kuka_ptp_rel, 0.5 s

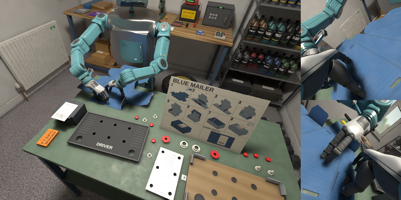R joints 86 12 -68 51 96 -58 -47, 656 -7 830, 5 14 -99, 27 95 15, 30, tips 16 15 107, 16 78 107, 6 43 74. L joints 77 11 -45 58 82 -92 -64, 582 53 835, -5 -1 -100, 19 98 -2, 96, tips 15 10 124, 21 -101 126, 5 -102 123. Torso joints 191. Base. Camera 1263 420 1540, -69 -14 -70, -26 96 6

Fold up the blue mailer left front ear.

R: PTP_REL {A1 0.99, A2 2.23, A3 0.70, A4 2.42, A5 0.48, A6 -2.47, A7 0.32}
R: GRIP(21.2)
R: SET_thumb({thumb_x 1.3, thumb_y 6.2, thumb_z -0.6})
R: SET_index({index_x 1.1, index_y -7.1, index_z 0.1})
L: PTP_REL {A1 -0.11, A2 0.12, A3 -0.01, A4 0.58, A5 -0.03, A6 -0.02, A7 0.38}
SET_base({forward 0.0, left 0.1, turn_left 0.04})
